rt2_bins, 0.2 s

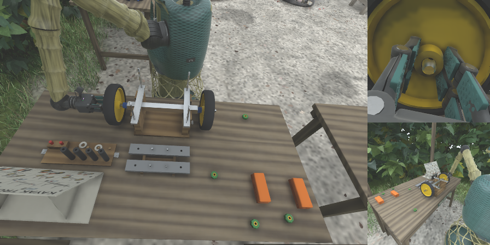R 457 -513 111, 35 94 1, 94 -35 0, 33. Base. Camera 1074 -408 768, -52 25 -82, 33 94 8

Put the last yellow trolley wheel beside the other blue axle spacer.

0 131 134 128 128 128 128 206 128 128 128
